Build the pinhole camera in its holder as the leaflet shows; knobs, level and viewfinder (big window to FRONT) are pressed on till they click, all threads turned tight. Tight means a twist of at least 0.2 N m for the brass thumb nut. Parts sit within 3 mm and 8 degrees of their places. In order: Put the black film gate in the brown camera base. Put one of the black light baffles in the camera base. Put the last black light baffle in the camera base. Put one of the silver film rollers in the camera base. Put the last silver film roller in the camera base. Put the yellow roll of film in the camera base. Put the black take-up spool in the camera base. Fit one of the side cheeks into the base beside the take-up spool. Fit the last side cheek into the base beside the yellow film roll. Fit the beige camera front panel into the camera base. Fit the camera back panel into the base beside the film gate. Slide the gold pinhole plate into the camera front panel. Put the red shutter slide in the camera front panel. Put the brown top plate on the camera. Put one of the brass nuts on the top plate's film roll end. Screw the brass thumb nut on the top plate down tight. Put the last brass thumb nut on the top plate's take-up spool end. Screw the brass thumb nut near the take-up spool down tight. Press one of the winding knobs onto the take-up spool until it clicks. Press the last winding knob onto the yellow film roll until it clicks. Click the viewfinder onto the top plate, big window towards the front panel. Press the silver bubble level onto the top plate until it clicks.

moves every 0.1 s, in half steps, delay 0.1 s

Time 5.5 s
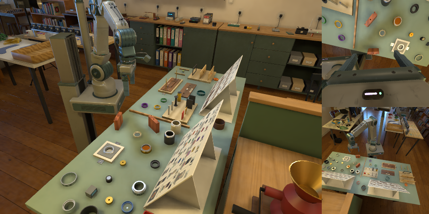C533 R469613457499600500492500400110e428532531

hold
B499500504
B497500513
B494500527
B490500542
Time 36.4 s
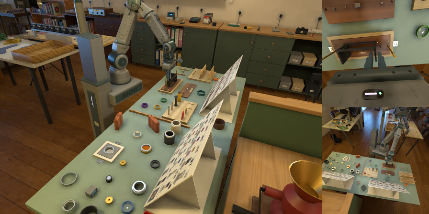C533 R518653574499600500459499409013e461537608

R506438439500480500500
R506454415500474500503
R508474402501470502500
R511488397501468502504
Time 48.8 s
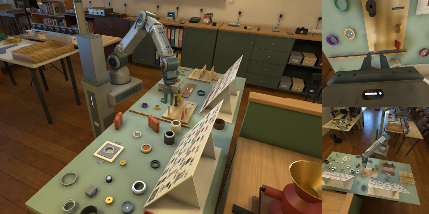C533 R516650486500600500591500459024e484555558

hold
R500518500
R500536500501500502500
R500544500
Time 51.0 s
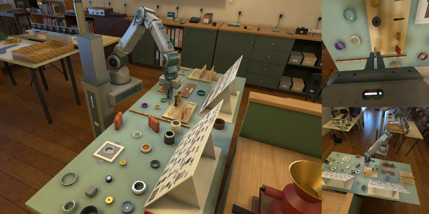C533 R517646496499600500591501459008e481550564

R508494609
R508496609e469470564
R508496609
R509496611
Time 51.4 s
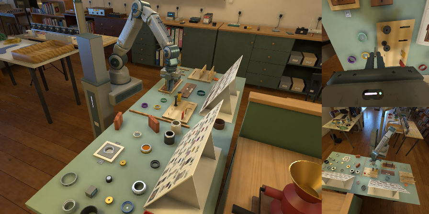C533 R519645519499600500591501459008e474543578

R508496609
R508496609
R508496609
R508496609
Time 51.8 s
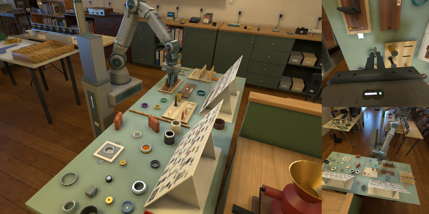C533 R521644541499600500591501459008e466538587

R508500607
R508510601
R507520587
R505530556
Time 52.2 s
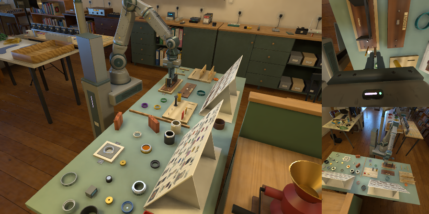C533 R523645563499600500591501459008e459535593

R502534525
R500524506
hold
hold
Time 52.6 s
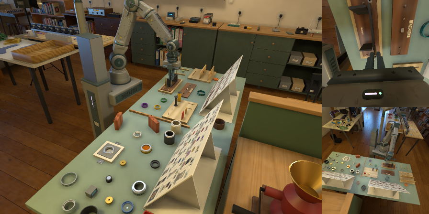C533 R523651568499600500591501459008e462536595

hold
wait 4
R499502498502500499500
R499506498504500499500
R499510498
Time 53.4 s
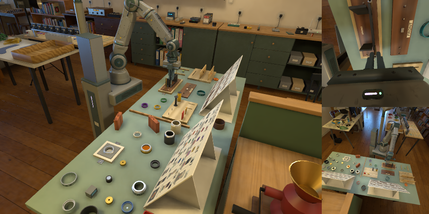C533 R523651568499600500591501459008e462536595

R500512500
R498512501
R500512500
R499512498
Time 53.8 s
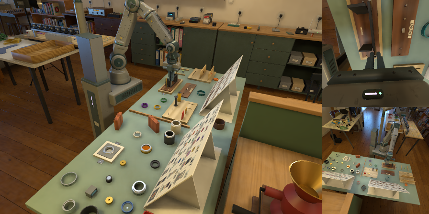C533 R523653568500600502591501459008e463537595

R500512500
R500512500
R500510500
R500510500
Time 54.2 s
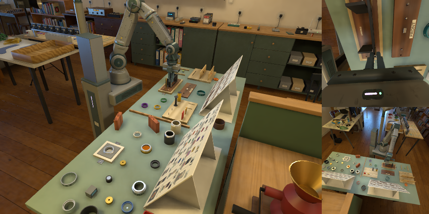C533 R523656568500600502591501459008e465537595

R500508500
R500506500
R500504500
hold
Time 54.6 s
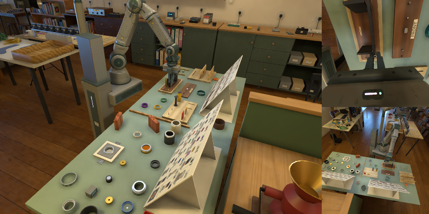C533 R523657568500600502591501459008e467538595

hold
hold
R500500500500500500510
R500500500500500500507
hold
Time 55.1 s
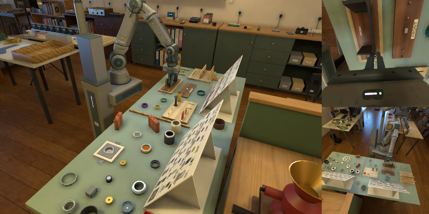C533 R523658568500600502591501459008e467538595

hold
hold
hold
R500474500
R501450496
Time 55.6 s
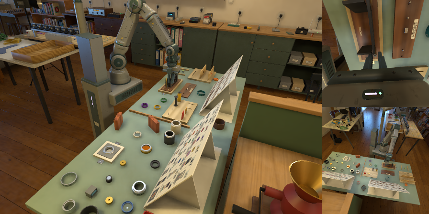C533 R523657568500600502591501459015e467538595

R506444475500496500500
R514458449500494500500
R525476419498492501500
R531488400498490501508
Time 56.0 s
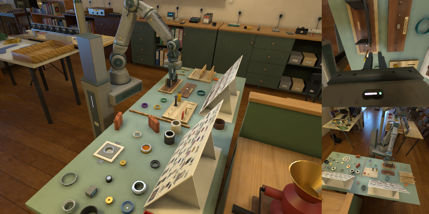C533 R525647560500600502592501461015e462536593

R534496391498488501500
R534498391498488501516
R532500396499488498500
R527504406499490498524e551532463
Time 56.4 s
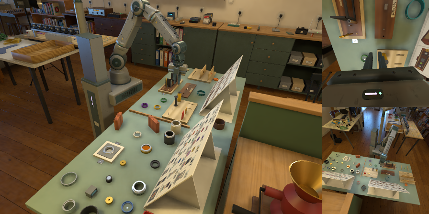C533 R531646538499600501595501469015e473541587

R519516434497494499500
R512524466498496501500
R502518489
hold
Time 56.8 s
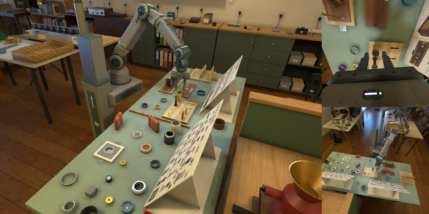C533 R535650527499600501596501473039e482547581

R500500500
R501500502
hold
hold
hold
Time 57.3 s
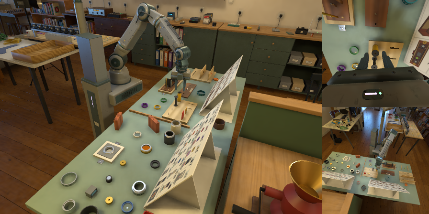C533 R535650527499600500596501473039e482547581

R500516500
R500532500
R500538500
R500532500
R500518500
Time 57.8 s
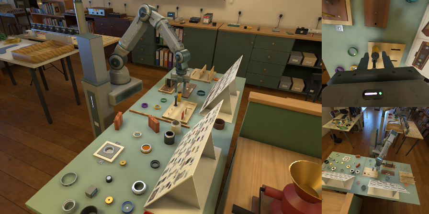C533 R535655527499600500596501473039e484549580

R500508500
hold
hold
R500498500500500500461
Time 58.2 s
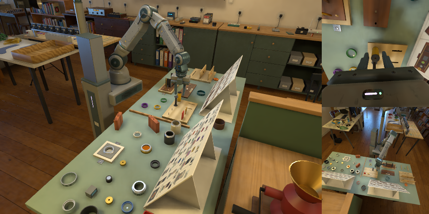C533 R535658527499600500596501473039e485549579

hold
hold
hold
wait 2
R500476500
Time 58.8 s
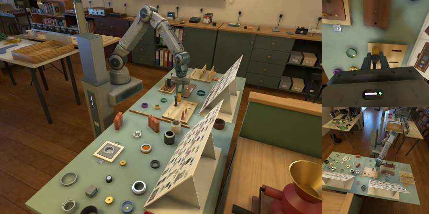C533 R535657527499600500596501473023e485549579

R501454504
R500442519
R497448541500498500500
R497458571500496500500
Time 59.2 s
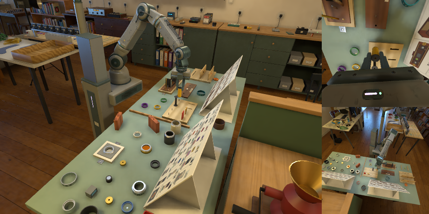C533 R535649529500600500596500473023e482547581

R497468594500496500500
R496472605500496500500
R495474608501496502500
R495474608501496502500
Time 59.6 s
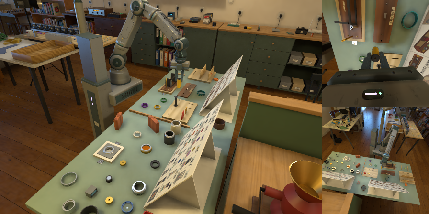C533 R535642548500600500597500476023e472540589

R497476607501496502500
R497476607502496499500
R497474607502496499500
R495474608500494500500
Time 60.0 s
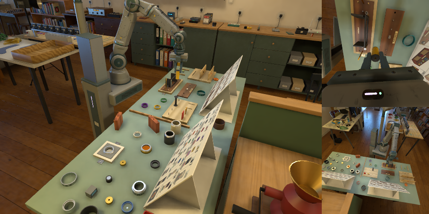C533 R534637570500600500598500479023e462536595

R497474607
R496478605501496502500
R497484601503496501500
R497504582502496499500
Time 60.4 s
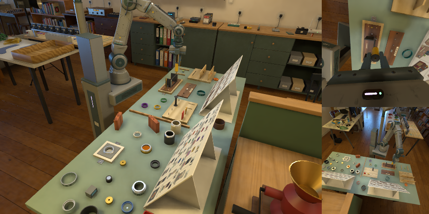C533 R533632592499600499598501482023e456534598

R498528556
R499560528500498500500
R501580508
R500576500
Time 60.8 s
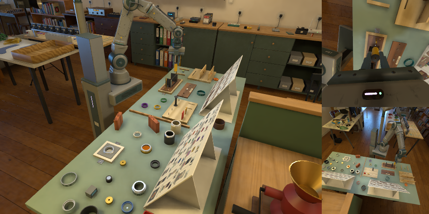C533 R533640602499600499599501484023e457535602

R499556498
R500528500
R500510500
hold
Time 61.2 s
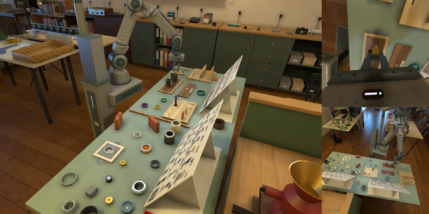C533 R533650602500600500599500484023e463538604

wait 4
R500500500
R500504500
R499508498
R499510498
R500512500
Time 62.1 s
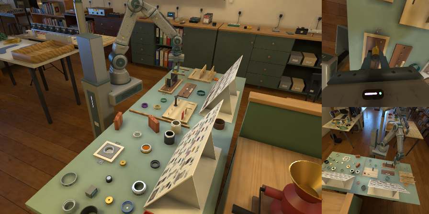C533 R533651602499600500599500484023e464538604

R500512500
R500512500e508504510
R500510500
R500512500
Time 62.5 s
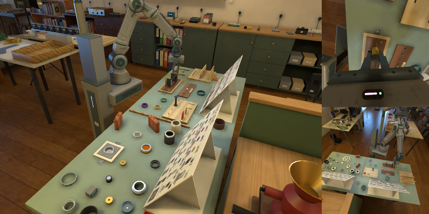C533 R533653601500600500599500484023e465538605

R500512500
R500510500
R500508500
R500506500
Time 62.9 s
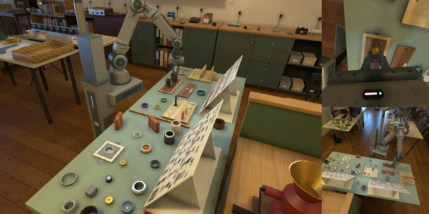C533 R533655602499600500599500484023e467539606

R500506500
hold
hold
hold
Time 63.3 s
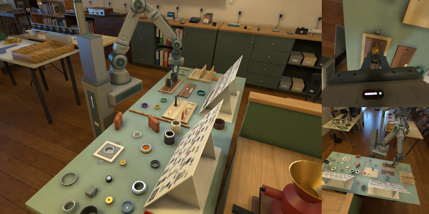C533 R533657601500600500599500484023e468539607

R500500500500500500510
R500500500500500500507
hold
hold
hold
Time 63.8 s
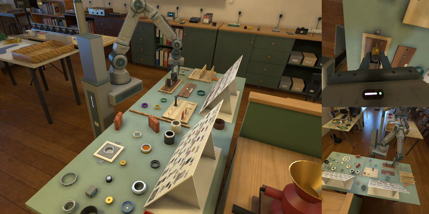C533 R533657601499600500599500484030e468539607

hold
R500476500
R501450496
R499442473500502500500
R496454446500504500500
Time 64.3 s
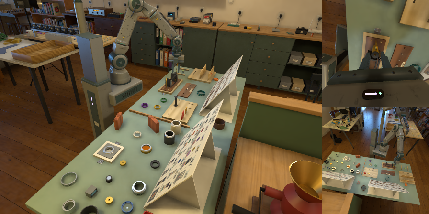C533 R533650601500600500599500484030e465538605

R496472417500506500500
R495488396500506500500
R494498386500508500500
R496502385500508500503
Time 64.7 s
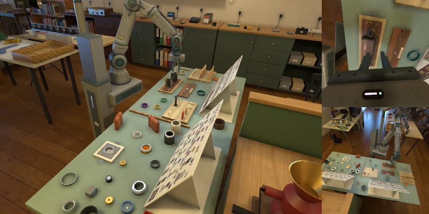C533 R532645583500600500598500480030e462536600

R496500385498508501500
R496500385498508501500
R493500384500508500500
R493502384500508500500
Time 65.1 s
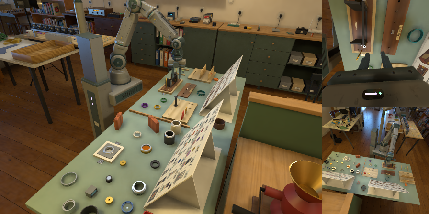C533 R531645559500600500597500474033e466537594

R494502386500508500500
R494502386498508501504
R494500386500508500500
R494502386499508498504
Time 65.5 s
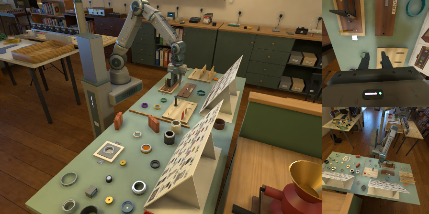C533 R529646536499600500595501469038e472541586

R496504391499508498500e538528457
R496508402498506501500
R498518433498504501500
R498526465
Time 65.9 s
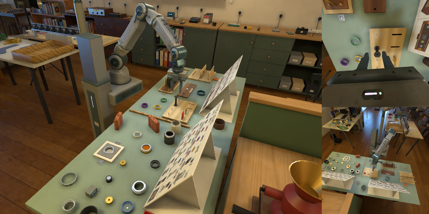C533 R528647514499600500593501464039e480546576

R498518488
R499506498
hold
hold
hold
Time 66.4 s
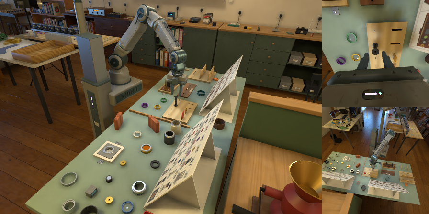C533 R528650512500600500593500464039e483549573

R500516500
R499532498
R499538498
R500530500
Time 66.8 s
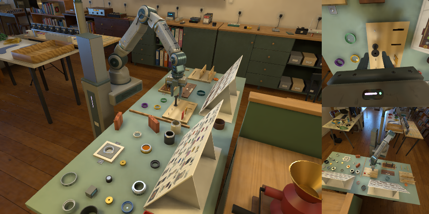C533 R528654511499600500593501464039e484550573

R499518503
hold
hold
hold
R500500500500500500461
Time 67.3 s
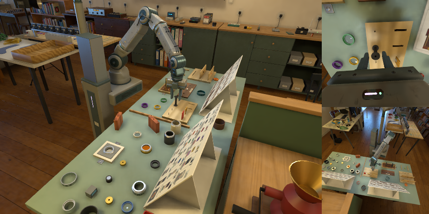C533 R528657512500600500593500464039e485551572

hold
hold
hold
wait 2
R500474500
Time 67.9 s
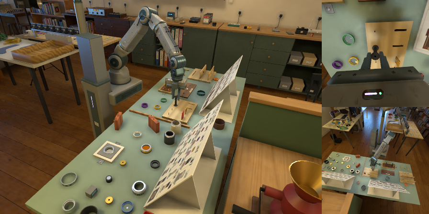C533 R528657512500600500593500464024e485551572

R499448503
R495428523500504500500
R491426548500508500500
R488436574500512500500
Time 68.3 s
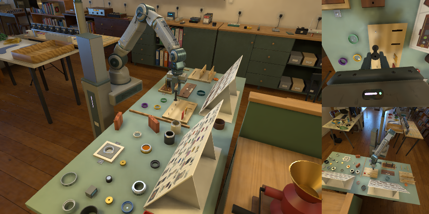C533 R528647514500600500592500462024e481547574

R482448593501514502500
R479460605503516501500
R480464607503518501500
R480464607500518500500
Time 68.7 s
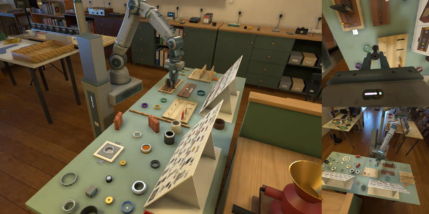C533 R524636534500600500588500452024e468539585

R480466607501516502500
R479472609503516501500
R478484607503516501500
R482506593500514500500
